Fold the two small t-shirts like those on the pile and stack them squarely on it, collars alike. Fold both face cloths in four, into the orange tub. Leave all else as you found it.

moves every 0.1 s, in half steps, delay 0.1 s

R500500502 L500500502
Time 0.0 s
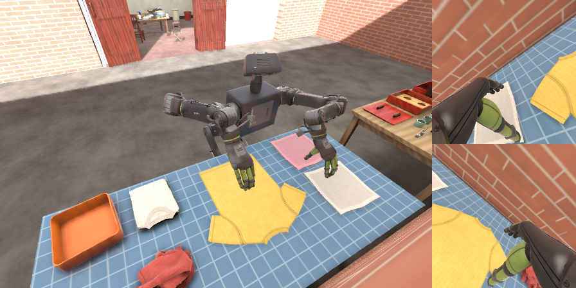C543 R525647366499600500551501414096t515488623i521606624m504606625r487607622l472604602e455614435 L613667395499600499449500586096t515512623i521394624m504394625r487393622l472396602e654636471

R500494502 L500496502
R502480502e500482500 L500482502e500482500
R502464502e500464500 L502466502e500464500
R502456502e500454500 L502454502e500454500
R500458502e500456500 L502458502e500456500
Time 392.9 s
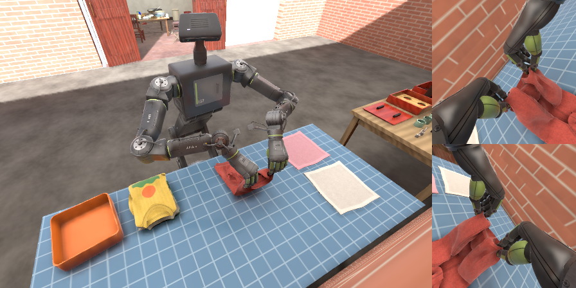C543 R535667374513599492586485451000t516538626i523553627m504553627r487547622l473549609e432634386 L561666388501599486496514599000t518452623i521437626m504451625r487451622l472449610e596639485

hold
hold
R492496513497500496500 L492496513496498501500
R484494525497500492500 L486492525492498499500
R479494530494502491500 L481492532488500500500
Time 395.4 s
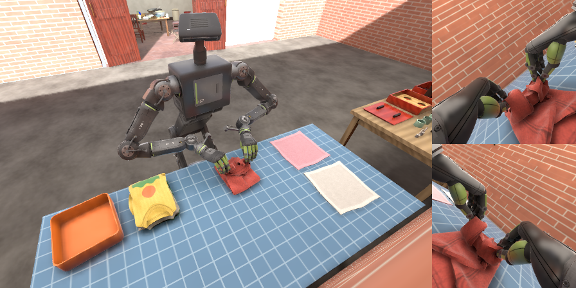C543 R513690409555575463562434458000t516538626i523554627m504553627r487547622l473549609e398664417 L540688423508575434491567574000t518451623i521436626m504451625r487451622l472449610e584668531

R492528513495502493500 L492526513492500499500
R495516509 L495518507
R498506502
hold
hold
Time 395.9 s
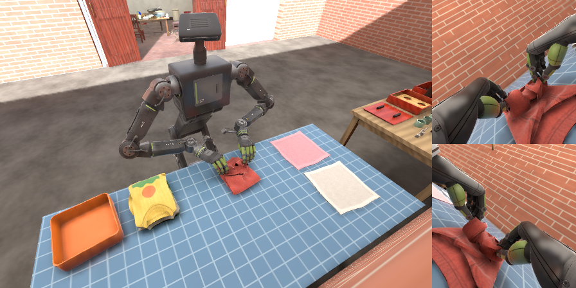C543 R512694411557572460559431459000t516538626i523554627m504553627r487547622l473549609e396666420 L539692424508572431491569572000t518451623i521436626m504451625r487451622l472449610e582669534

hold
hold
L502500500
R502502498
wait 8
R498498500t503535483i496480491r500501500l499501500 L500500500t501475487m501507496
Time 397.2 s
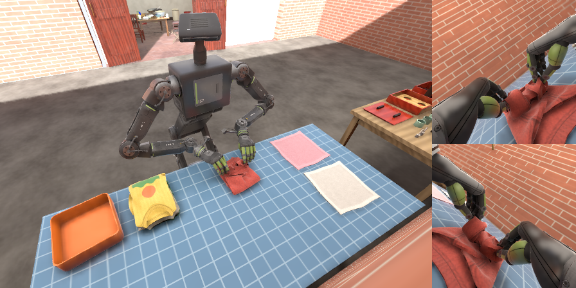C543 R512694411557572460559431459000t516538626i523554627m504553627r487547622l473549609e397666420 L539692424509572431491569572000t518451623i521436626m504451625r487451622l472449610e582669534

Rt501522490i497492497m500496496r500507500l499505500 L498498502t499488493i499513495m501500498r500494500l499494500
R500498500t500500498i498505499m500510500r499519502l498514501 L498498502500498500500t498510500i500501498m500486501r500485500l499486501
R500496502t500485499i500514498m500515499r500517500l500520500 L498498502t497523501i500494499m500482500r500482500l499482500
Rt500482500i500515498m500512499r501516499l500515500 L498496502t496527502i500493499m500483500r501488500l500489500
R498498500m500510499 L499498504i500493500m500488500r500491500l501493499
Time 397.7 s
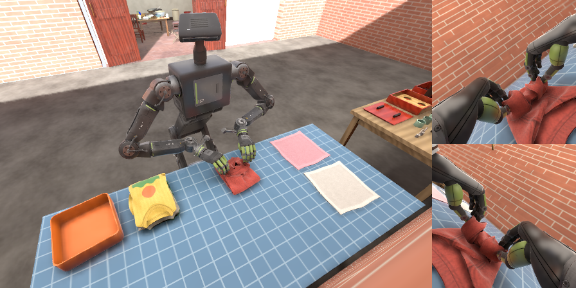C543 R512692411557572460559431459023t515529624i521566625m504566625r487565622l472567610e396666420 L539690425509572431491569572021t515470624i521432625m504435625r487434622l471432610e582669534

R498498500t500494500i500504500m500505500l501505499 L499498504t499508500i500498500m500495500l501495499
R500496500t500499500m500502500r500502500e501496494 L498498502498500500500t500501500
R500498502l501503500e501496494 L500498502
R500498502 L500498502
hold
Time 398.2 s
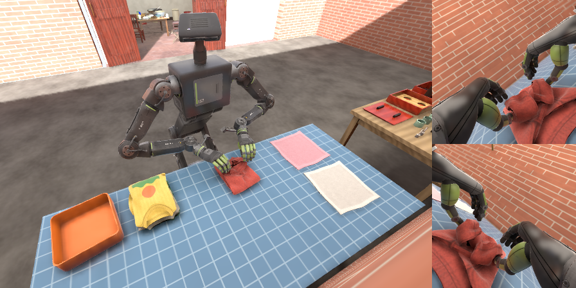C543 R512691411557572460559431459032t515523624i521570625m504570625r488571622l473573609e396665419 L538690426509572431491570571032t515477624i521430625m504430625r487429622l472427609e582669535

R500500500500500498500
hold
hold
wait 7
R499494496506498509500 L502492498510502500500
R501484494511496516500 L504482497521504503500
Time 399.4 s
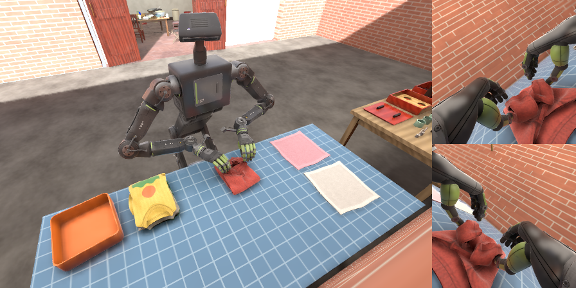C543 R512691411557572461560431459032t515523624i521570625m504570625r488571622l473573609e396664418 L538689426509572431491569572032t515477624i521430625m504430625r487429622l472427609e583668534

R505478493515496520500 L503480495525504502500
R505480493516496524500 L503482493527506502500
R505482493516496526500 L505482491531506503500
R507484491519496527500 L505484491533504503500
R509488490519496529500 L504488489535504502500e528472435
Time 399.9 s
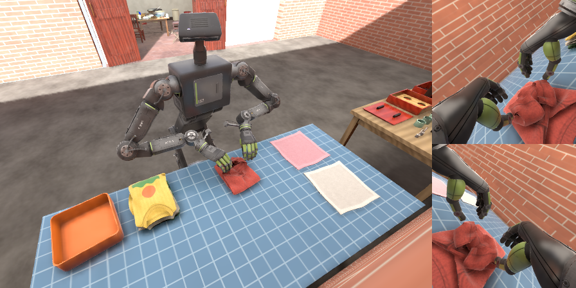C543 R512686410541587474574452453032t515523624i521570625m504570625r488571622l473573609e403658407 L539684424504587451493549587032t515477624i521430625m504430625r487429622l472427609e590663522

R509494490521496529500 L506494487535504504500e523470431
R510496488521498529500e545468454 L508496487537502504500
R510496486521498529500 L508496485537502504500
R512496486523498529500 L507498483536502506500
R512498486523498527500 L507500483534502507500
